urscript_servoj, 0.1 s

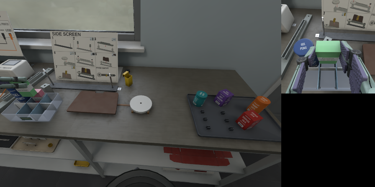R joints -97 76 48 81 91 80 24, 641 530 185, 79 -1 -62, -1 -100 0, 51. Torso joints 555. Base. Head 0 44. Camera 238 0 509, 72 0 -69, 0 -100 0
servoj([-1.6969, 1.3316, 0.8405, 1.4149, 1.5898, 1.4012, 0.4205])
rq_move(146)
set_torso([0.555])
set_base([0.000, 0.000, 0.0000])
set_head([0.0008, 0.7664])

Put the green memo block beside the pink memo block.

servoj([-1.7091, 1.2938, 0.8575, 1.4373, 1.6051, 1.3826, 0.4319])
rq_move(173)
set_base([0.000, 0.000, -0.0001])
